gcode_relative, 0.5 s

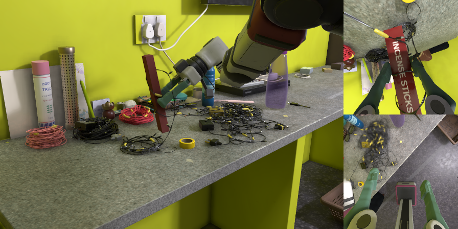R 620 -51 312, 22 12 -97, -31 -93 -18, 100. L 514 426 128, -28 73 -62, -94 -32 5, 43. Camera -392 372 355, 96 3 -29, 3 -100 0

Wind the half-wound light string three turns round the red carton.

T2 G91 G1 X6.3 Y-3.5 Z-3.0 A-11.2 B10.0 C-12.1 S34.7
